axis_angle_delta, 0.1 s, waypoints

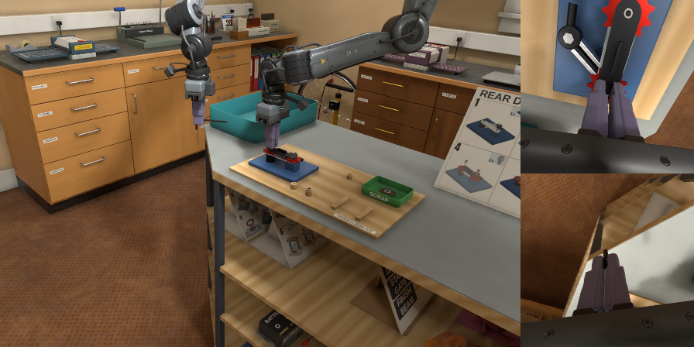R 490 -224 992, 0 0 -100, -85 -52 0, 4. L 380 -38 943, 0 0 -100, 100 5 0, 8. Base. Camera 1254 640 1409, -69 -56 -46, -65 76 4

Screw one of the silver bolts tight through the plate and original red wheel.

right position: 0.0 0.0 0.0; rotation: -0.01 0.03 1.00 0.3; gripper: 0.0
left position: 0.0 -0.1 -0.1; rotation: 0.00 0.00 -1.00 42.3; gripper: 0.0
base: 0.0 0.0 0.0
